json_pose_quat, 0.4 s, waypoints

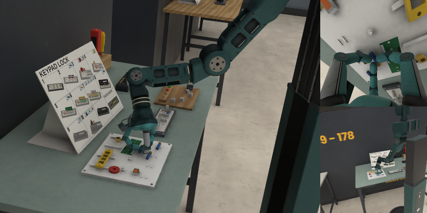R 499 40 19, -6 3 -100, 13 -99 -4, 11, tips 0 -13 135, 14 8 136, -11 6 135. Base. Camera 741 1282 744, -21 -89 -40, -98 19 9
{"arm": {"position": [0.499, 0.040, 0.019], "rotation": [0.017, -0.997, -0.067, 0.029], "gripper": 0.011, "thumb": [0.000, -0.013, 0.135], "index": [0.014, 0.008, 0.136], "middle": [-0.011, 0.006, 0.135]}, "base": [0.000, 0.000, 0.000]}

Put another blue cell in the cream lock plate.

{"arm": {"position": [0.490, 0.013, 0.042], "rotation": [-0.009, -0.973, -0.228, -0.048], "gripper": 0.000, "thumb": [0.000, -0.010, 0.133], "index": [0.007, 0.004, 0.132], "middle": [-0.007, 0.003, 0.132]}}
